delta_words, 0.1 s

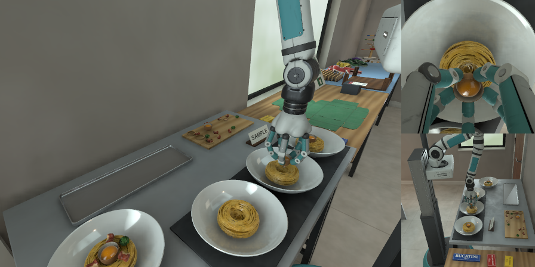R 250 369 541, 0 100 0, 3 0 -100, 36, tips 0 -24 147, 24 -7 147, 16 22 147, -16 22 147, -24 -7 146. Base. Camera 456, -1 46 89, 100 3 0

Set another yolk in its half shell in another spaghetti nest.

R down 10 away 2 close 15t500504498i495502498m496494498r504495498l505501498 B500500500
